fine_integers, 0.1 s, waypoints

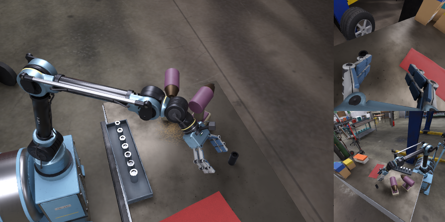R 928 -490 1123, 47 -58 -67, -78 -63 0, 100. Camera 531 -960 2054, 24 61 -75, 95 -31 5
92804,-48995,112313,23354,-11168,10416,9983

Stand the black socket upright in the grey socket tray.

93703,-48648,112388,23353,-11169,10416,8984
